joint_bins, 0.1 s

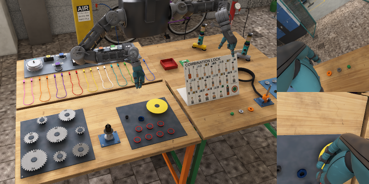R joints 33 56 -60 140 36 -84 -71, 392 -178 181, 77 -26 -59, -37 57 -74, 5, tips 16 38 123, 23 58 125, 6 58 125, -10 40 64. L joints 47 92 -35 128 69 -75 53, 463 400 387, 1 0 -100, -97 -25 -1, 72, tips 15 12 123, 15 -106 124, 6 -44 74, -10 -40 66. Torso joints 457. Base. Camera 1678 -622 1303, -72 25 -65, 32 95 2

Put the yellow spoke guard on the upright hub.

130 126 118 124 125 131 104 36 128 128 128 128 128 128 128 128 128 128 128 128 128 128 128 128 128 128 128 191 128 128 128 128 128 128 128 128 128 128 128 128 128 128 128 128
